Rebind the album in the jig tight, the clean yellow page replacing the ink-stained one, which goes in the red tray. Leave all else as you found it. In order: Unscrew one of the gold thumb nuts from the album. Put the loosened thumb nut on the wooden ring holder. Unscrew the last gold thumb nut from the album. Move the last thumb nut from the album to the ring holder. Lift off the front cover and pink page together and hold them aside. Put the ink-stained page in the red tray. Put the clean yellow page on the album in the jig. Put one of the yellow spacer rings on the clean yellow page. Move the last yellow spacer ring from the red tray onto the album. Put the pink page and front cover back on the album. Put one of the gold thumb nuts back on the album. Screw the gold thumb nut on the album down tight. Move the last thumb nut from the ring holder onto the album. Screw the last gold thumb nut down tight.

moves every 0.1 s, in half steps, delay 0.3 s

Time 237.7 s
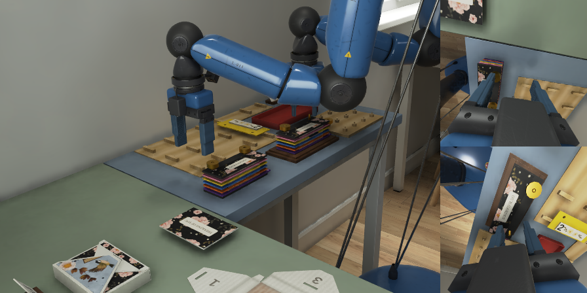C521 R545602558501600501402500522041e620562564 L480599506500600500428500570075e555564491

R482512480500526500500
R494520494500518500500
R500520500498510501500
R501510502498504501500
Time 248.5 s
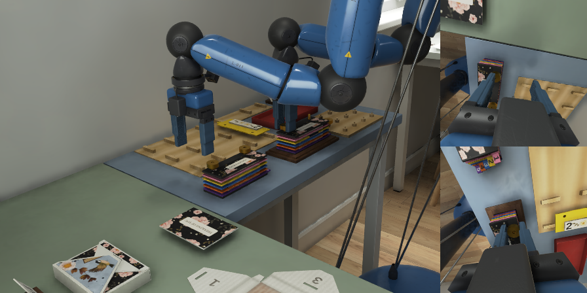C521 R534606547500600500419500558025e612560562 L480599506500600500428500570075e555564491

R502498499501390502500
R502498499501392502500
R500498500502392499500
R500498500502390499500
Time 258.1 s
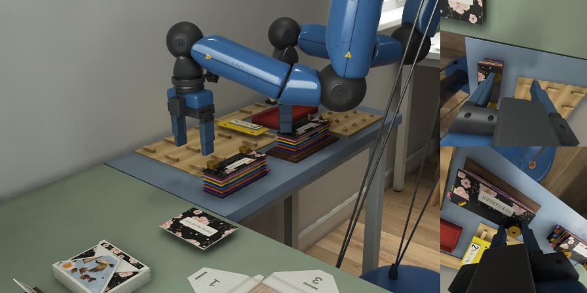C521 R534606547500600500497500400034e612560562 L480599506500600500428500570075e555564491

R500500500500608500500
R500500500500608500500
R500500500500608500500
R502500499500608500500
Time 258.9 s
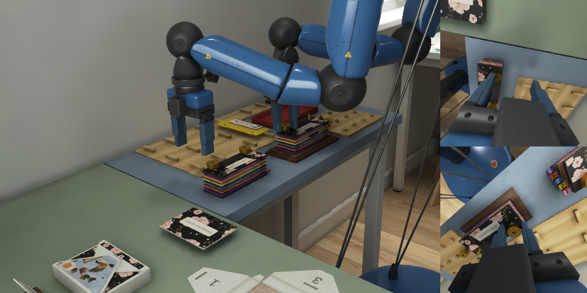C521 R534606547500600500401500485034e612560562 L480599506500600500428500570075e555564491

R500500500499610498500
R500500500500610500500
R500500500500608500500
R500498500500608500500
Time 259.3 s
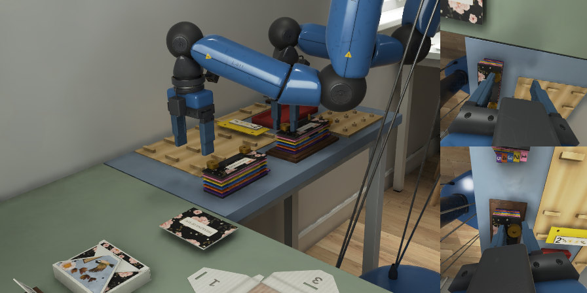C521 R534606547500600500423500564034e612560561 L480599506500600500428500570075e555564491

R500498500500610500500
R500500500500608500500
R500500500500608500500
R500500500500610500500
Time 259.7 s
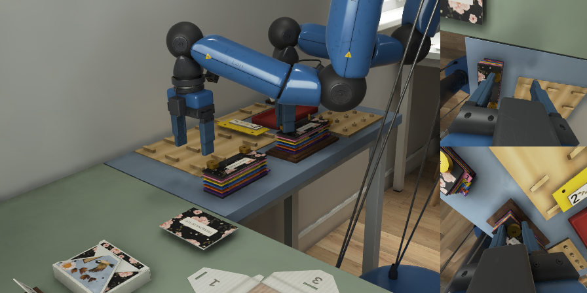C521 R534605547500600500496500600034e612560561 L480599506500600500428500570075e555564491

R500500500500610500500
R500500500500608500500
R500498500500608500500
R502498499500610500500
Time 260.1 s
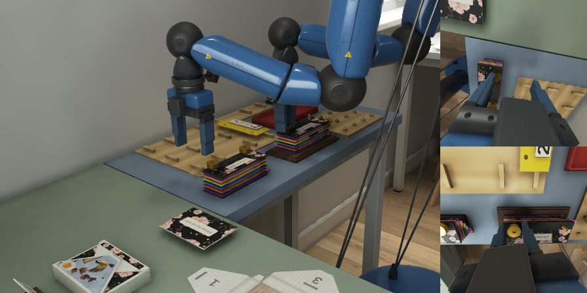C521 R534606547500600500571500570034e612560561 L480599506500600500428500570075e555564491

R502500499500608500500
R501500502500608500500
R501500502500610500500
R500500500500610500500
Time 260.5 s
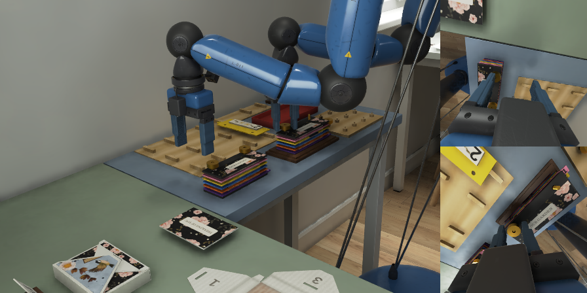C521 R534606547500600500600500494034e612560561 L480599506500600500428500570075e555564491

R500500500500608500500
R500498500501600502500
R500498500501562502500
R500500500500522500500
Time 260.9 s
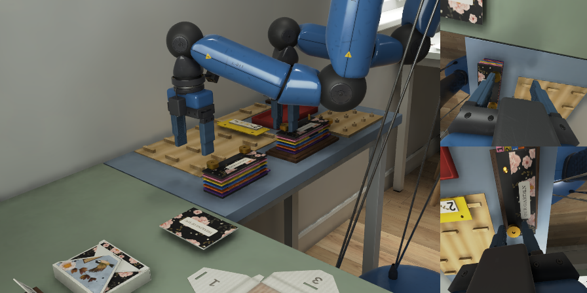C521 R534606547500600500562500422034e612560561 L480599506500600500428500570075e555564491

hold
R500500500500500500466
hold
hold
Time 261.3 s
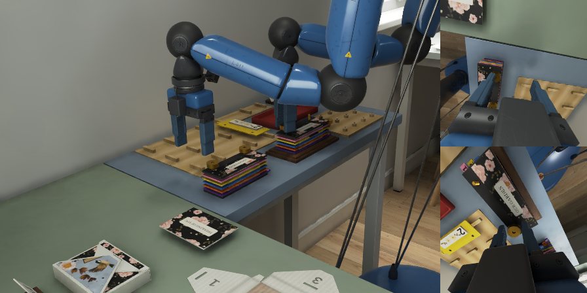C521 R534606547500600500538500407034e612560561 L480599506500600500428500570075e555564491

hold
hold
hold
R500500500500452500500
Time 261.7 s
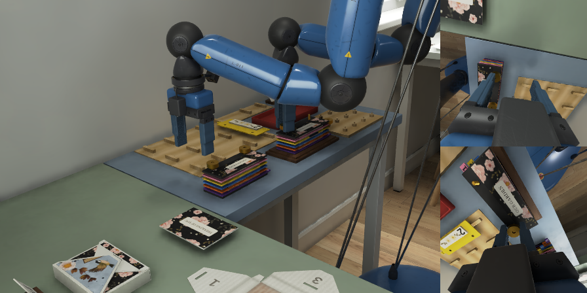C521 R534606547500600500538500407026e612560561 L480599506500600500428500570075e555564491

R500498500500406500500
R502498499500392500500
R502500499500392500500
R500500500500392500500
R500498500500390500500
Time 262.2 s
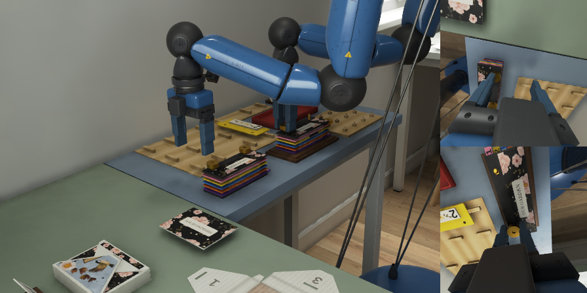C521 R534606547500600500582500442026e612560561 L480599506500600500428500570075e555564491

R500498500500390500500
R500500500500392500500
R500500500500392500500
R500498500500390500500
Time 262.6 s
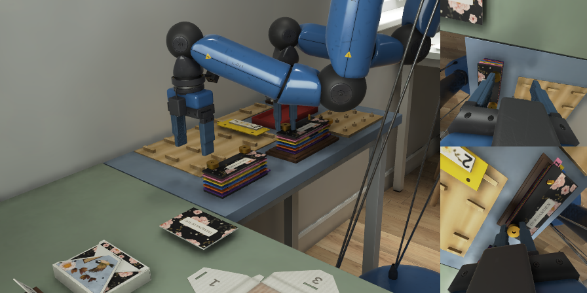C521 R534606547500600500598500522026e612560561 L480599506500600500428500570075e555564491

R500500500500390500500
R500500500500392500500
R500498500500392500500
R500498500500390500500
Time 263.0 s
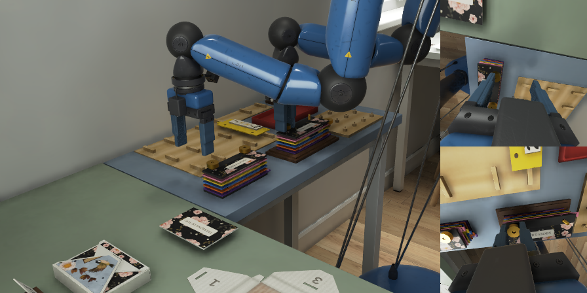C521 R534606547500600500549500587026e612560561 L480599506500600500428500570075e555564491

R500500500500390500500
R500500500500390500500
R500498500500390500500
R500498500500392500500
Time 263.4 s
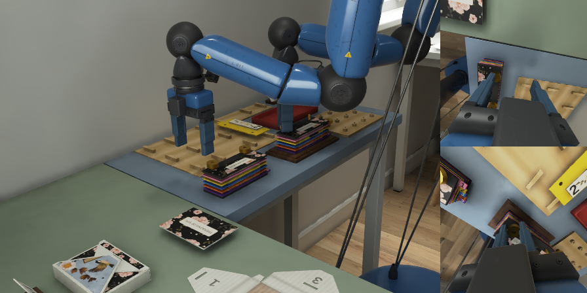C521 R534606547500600500468500595026e612560561 L480599506500600500428500570075e555564491

R501498502500392500500
R500498500500390500500
R502500499500390500500
R502500499500392500500
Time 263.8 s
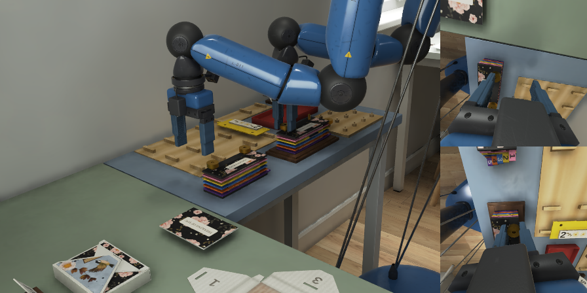C521 R534605547500600500408500540026e612560561 L480599506500600500428500570075e555564491

R500500500500392500500
R500498500500390500500
R500498500500390500500
R500500500500392500500
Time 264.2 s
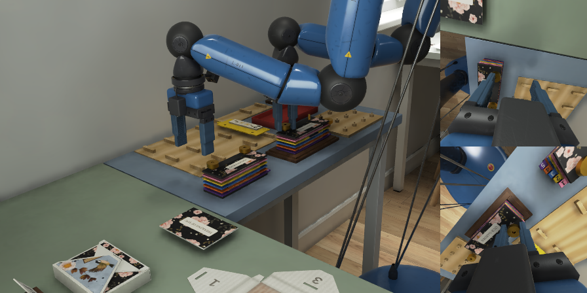C521 R534605547500600500409500459026e612560561 L480599506500600500428500570075e555564491

R500498500500392500500
R500498500500398500510
R500500500500436500509
hold
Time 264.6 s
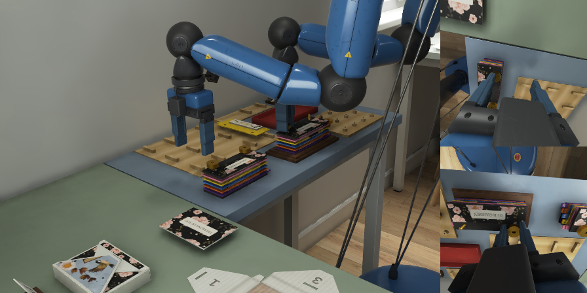C521 R534605547500600500469500405026e612560561 L480599506500600500428500570075e555564491

hold
hold
hold
hold
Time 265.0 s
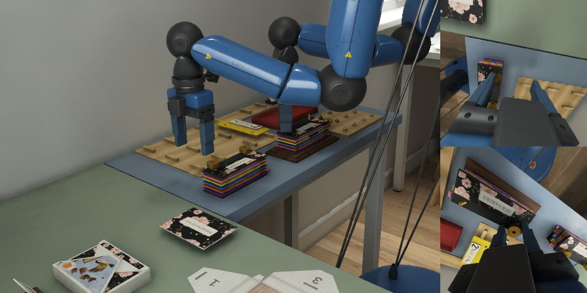C521 R534605547500600500497500400035e612560561 L480599506500600500428500570075e555564491

hold
R500498500500546500500
R500498500500592500500
R500500500500608500500
R500500500500608500500
R502500499500608500500
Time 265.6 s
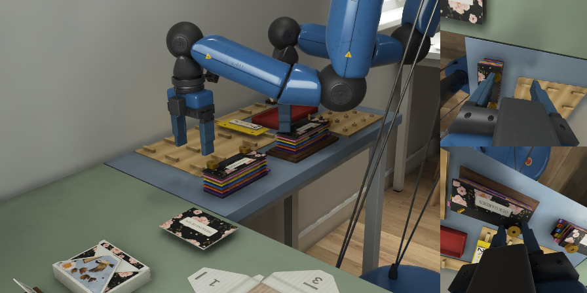C521 R534605547500600500463500407035e612560561 L480599506500600500428500570075e555564491

R502500499500610500500
R500500500500610500500
R500498500500608500500
R500498500500608500500
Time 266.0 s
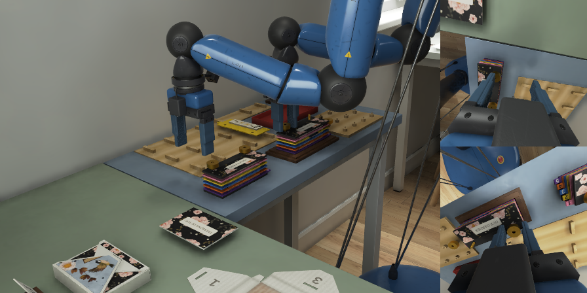C521 R534605547500600500406500465035e612560561 L480599506500600500428500570075e555564491

R500500500500610500500
R500500500500610500500
R501500502500608500500
R500500500500608500500
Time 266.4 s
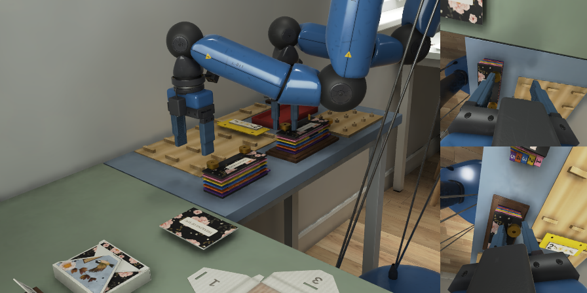C521 R534605547500600500411500546035e612560561 L480599506500600500428500570075e555564491

R500500500500610500500
R500498500500608500500
R500498500500608500500
R500500500500610500500
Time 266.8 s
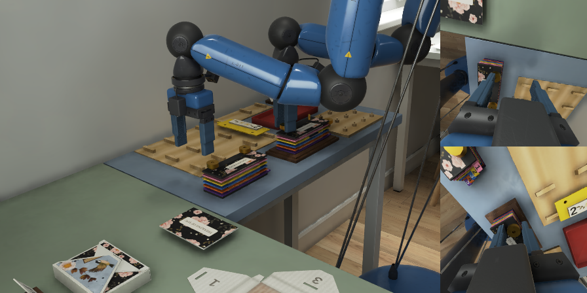C521 R534605547500600500475500597035e612560561 L480599506500600500428500570075e555564491

R502500499500610500500
R500500500500608500500
R500500500500608500500
R500500500498608501500
